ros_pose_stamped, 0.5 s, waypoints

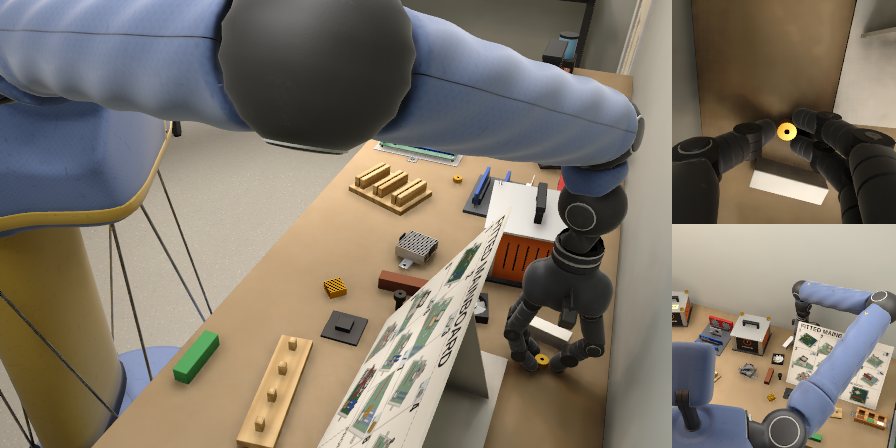R 797 -409 22, 0 0 -100, -91 42 0, 14, tips 0 -19 177, 15 18 178, -15 18 178. Base. Camera 463 -979 662, 4 82 -57, 100 -4 1
pose: {position: {x: 0.7970, y: -0.4088, z: 0.0224}, orientation: {x: -0.541, y: 0.841, z: -0.001, w: 0.001}}
gripper: {position: 0.0145}
thumb: {thumb_x: 0.0000, thumb_y: -0.0194, thumb_z: 0.1768}
index: {index_x: 0.0152, index_y: 0.0176, index_z: 0.1781}
middle: {middle_x: -0.0152, middle_y: 0.0176, middle_z: 0.1780}
base: {forward: 0.0000, left: 0.0000, turn_left: 0.000}

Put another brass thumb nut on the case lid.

pose: {position: {x: 0.7965, y: -0.4087, z: 0.0213}, orientation: {x: -0.540, y: 0.842, z: 0.000, w: 0.000}}
gripper: {position: 0.0000}
thumb: {thumb_x: 0.0000, thumb_y: -0.0081, thumb_z: 0.1729}
index: {index_x: 0.0152, index_y: 0.0095, index_z: 0.1750}
middle: {middle_x: -0.0152, middle_y: 0.0090, middle_z: 0.1751}
base: {forward: -0.0001, left: 0.0000, turn_left: 0.000}
